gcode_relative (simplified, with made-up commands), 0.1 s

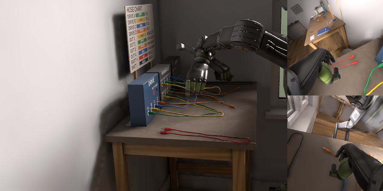R 392 -340 49, -9 -18 -98, -91 41 1, 14, tips 17 27 106, 17 67 108, 6 43 74, -10 41 65, -21 39 60. L 469 284 138, 24 0 -97, 1 -100 0, 9, tips 18 -30 106, 18 -65 108, 7 -43 74, -10 -40 66, -22 -39 59. Base. Camera 201 1583 504, 32 -91 -26, -95 -31 -7

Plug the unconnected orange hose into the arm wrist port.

T1 G91 G1 X-0.7 Y-0.4 Z-0.1 A0.0 B0.2 C-4.0 S13.6
T2 G91 G1 X0.0 Y0.0 Z0.0 A0.0 B0.0 C0.0 S9.6
